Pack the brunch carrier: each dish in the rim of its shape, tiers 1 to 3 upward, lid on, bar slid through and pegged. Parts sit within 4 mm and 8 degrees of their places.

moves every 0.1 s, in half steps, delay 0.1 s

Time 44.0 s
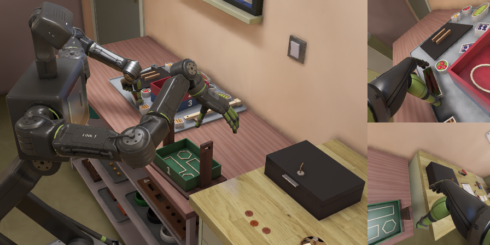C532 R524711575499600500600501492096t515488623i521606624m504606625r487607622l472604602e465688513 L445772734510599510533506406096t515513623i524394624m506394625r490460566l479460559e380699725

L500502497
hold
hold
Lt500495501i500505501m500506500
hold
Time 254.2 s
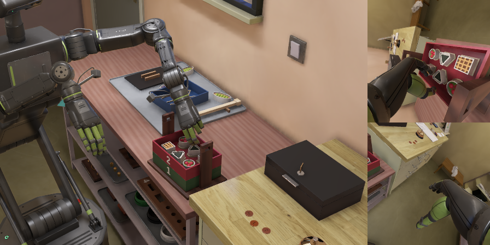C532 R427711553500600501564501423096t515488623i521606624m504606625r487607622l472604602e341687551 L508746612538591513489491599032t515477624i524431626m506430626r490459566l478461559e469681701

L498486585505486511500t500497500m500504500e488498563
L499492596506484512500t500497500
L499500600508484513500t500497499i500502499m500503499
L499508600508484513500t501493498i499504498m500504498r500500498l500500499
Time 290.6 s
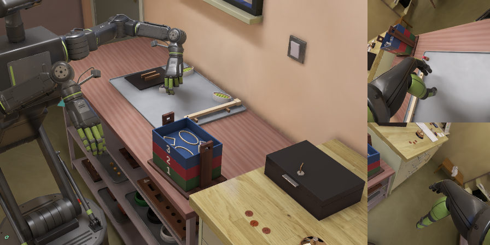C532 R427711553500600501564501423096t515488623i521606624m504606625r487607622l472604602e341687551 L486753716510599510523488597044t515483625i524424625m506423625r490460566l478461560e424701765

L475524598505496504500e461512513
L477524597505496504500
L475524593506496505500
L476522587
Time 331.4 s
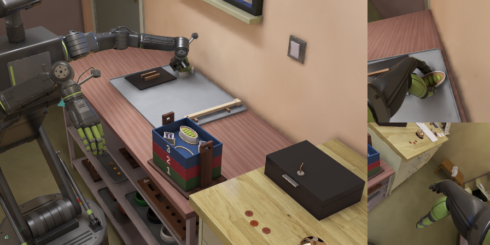C532 R427711554500600501564501423096t515488623i521606624m504606625r487607622l472604602e341688551 L502773801539590518566486426038t515480625i524428626m506427625r490460561l479460555e425714762

L500494497r500499497l500500498
L501484496
L506474482498504499500
L513468465498508499500i499508498r500499498l500499499
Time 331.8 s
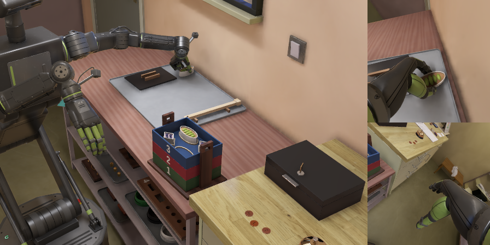C532 R427711554500600501564501423096t515488623i521606624m504606625r487607622l472604602e341688551 L502771801540590518566486426038t515480625i524427626m506426625r490459558l479460553e425714762

L520466445500512500500
L528468424501516498500
L535472411500518500500r499499499l500499499
L535476407500520500500
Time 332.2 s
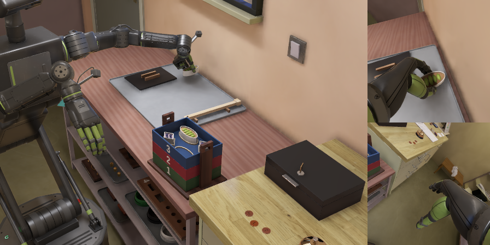C532 R427711553500600501564501423096t515488623i521606624m504606625r487607622l472604602e341688551 L508765787542590514558485420038t515480625i523427625m506426625r490458557l478459552e426712762

L535478404498522499500
L534478406498522499500
L534478406497520500500e535492479
L532478405497520500500
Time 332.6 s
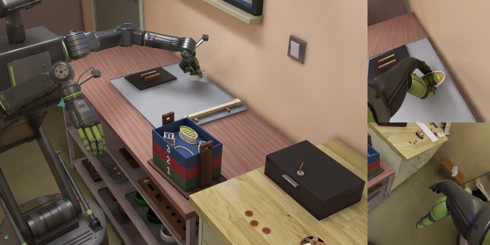C532 R427711553500600501564501423096t515488623i521606624m504606625r487607622l472604602e341688551 L517761765544590506544485411038t515480625i523427625m506426625r490457556l478458551e433709759

L531478404498522499500
L528478404500522500500
L528476404500522500500
L526476403498522499500
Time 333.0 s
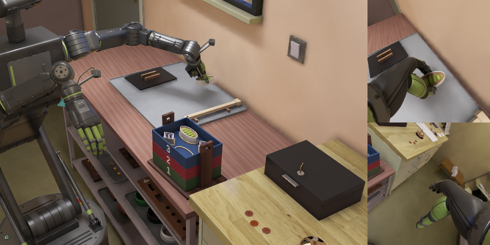C532 R427711553500600501564501423096t515488623i521606624m504606625r487607622l472604602e341688551 L524757744544590499529484406038t515480625i523427625m506426625r490457556l478458551e441705754

L522476402498522499500
L519476403497522500500
L516476403497524500500
L513474401498524499500
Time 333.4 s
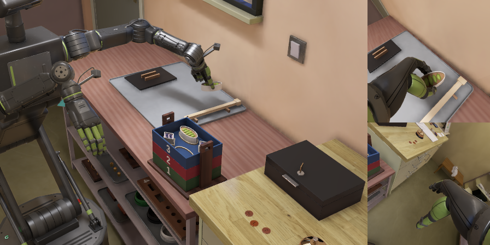C532 R427711553500600501564501423096t515488623i521606624m504606625r487607622l472604602e341688551 L530752722543590490513483402038t515480625i523427625m506426625r490457556l478458551e450698747

L509474400498522499500
L506476400499522502500
L503474401499524502500
L500474401498524499500
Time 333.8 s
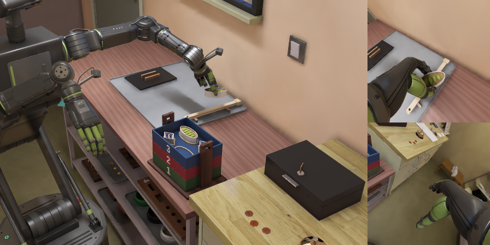C532 R427711553500600501564501423096t515488623i521606624m504606625r487607622l472604602e341688551 L532748699540590482496483402038t515480625i523427625m506426625r490457556l478458551e458691737

L496474400498524499500
L490474401497524500500
L487474402497524500500
L485474402498526499500
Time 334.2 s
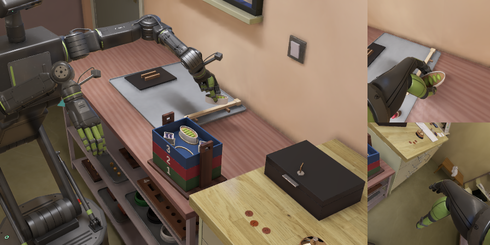C532 R427711553500600501564501423096t515488623i521606624m504606625r487607622l472604602e341688551 L531743677536590474478481404038t515480625i523427625m506426625r490457556l478458551e463686726

L479474403500526500500
L475474402499524502500
L472474403497524500500t500486497
L468474405498524499500e509478447
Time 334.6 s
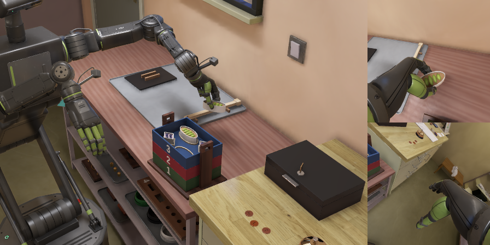C532 R427711553500600501564501423096t515488623i521606624m504606625r487607622l472604602e341688551 L527738654530590467460480410038t515480625i523427625m506426625r490457556l478458551e467682715

L464474407500524500500e507474443
L462472406499524502500
L461474407497524500500
L460478409498524499500
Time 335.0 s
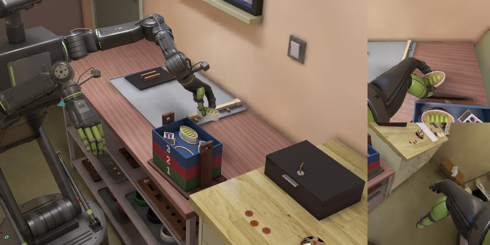C532 R427711553500600501564501423096t515488623i521606624m504606625r487607622l472604602e341688551 L520733633523590462445480419038t515480624i523428625m506426625r490457556l478458551e469677703

L457482409500524500500
L454490410499524502500e497488436
L452500410499524502500e495492435
L453508411498522499500e494500436
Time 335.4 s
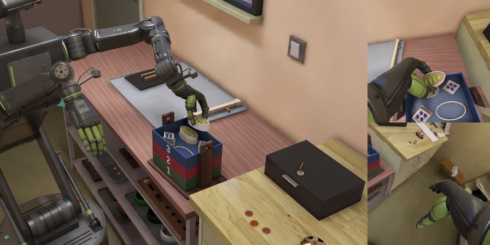C532 R427711553500600501564501423096t515488623i521606624m504606625r487607622l472604602e342688551 L511731612515589458431479431038t514480624i523428625m506426625r490457556l478458551e469675690

L456518418497520500500e493506438
L459528431499518502500
L468530449500514500500
L481528469498510499500
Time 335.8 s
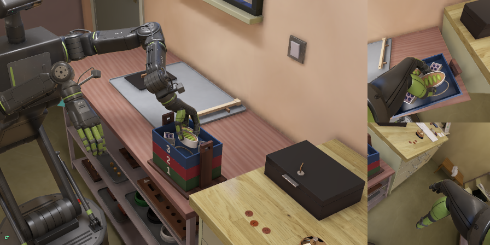C532 R427711553500600501564501423096t515488623i521606624m504606625r487607622l472604602e342688551 L502737595508589456422478442038t514480624i523428625m506426625r490457556l478458551e467676677

L489522485
L494512495
L496504499
L497500500
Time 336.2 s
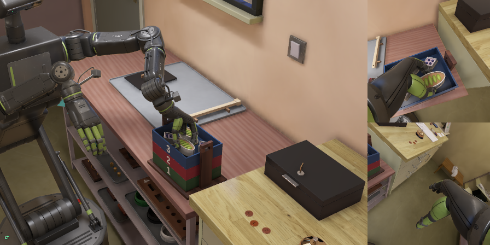C532 R427711553500600501564501423096t515488623i521606624m504606625r487607622l472604602e342688551 L500741592507589455420478444038t514480624i523428625m506426625r490457556l478458551e467679674

hold
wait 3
L496496505
hold
Lt502485497
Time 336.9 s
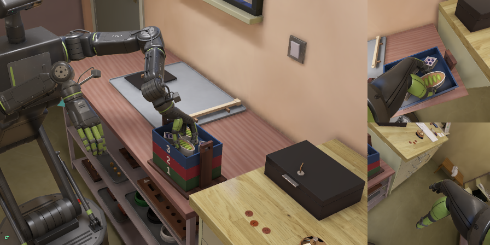C532 R427711553500600501564501423096t515488623i521606624m504606625r487607622l472604602e342688551 L500741592507589455420478444038t514480624i523428625m506426625r490457556l478458551e467679674

hold
hold
hold
hold
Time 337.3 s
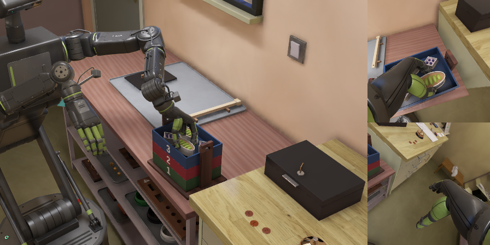C532 R427711553500600501564501423096t515488623i521606624m504606625r487607622l472604602e342688551 L500741592507589455420478444038t515480624i523428625m506427625r490457556l478458551e467679674

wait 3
L497500500
L496506499
L497510500
L497510500
L497508500
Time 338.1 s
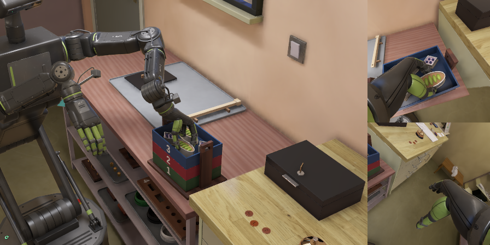C532 R427711553500600501564501423096t515488623i521606624m504606625r487607622l472604602e342688551 L500743592507589455420478444038t515480624i523428625m506427625r490457556l478458551e467680674

L496506502
L496504502
L497504500502502501500
L497504500
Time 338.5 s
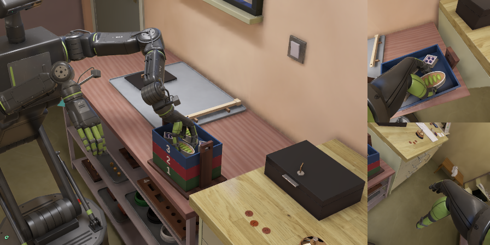C532 R427711553500600501564501423096t515488623i521606624m504606625r487607622l472604602e342688551 L500745592507589455420478444038t515480624i523428625m507427625r490457556l478458551e467680674

L497504500500500500500
hold
hold
L497498500500500500500
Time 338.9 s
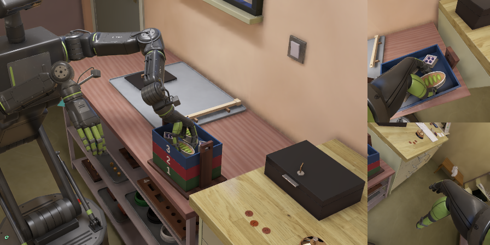C532 R427711553500600501564501423096t515488623i521606624m504606625r487607622l472604602e342688551 L500745592507589455419479445038t515481624i523428625m507427625r490457556l478458551e467681674

hold
hold
hold
L497496500
hold
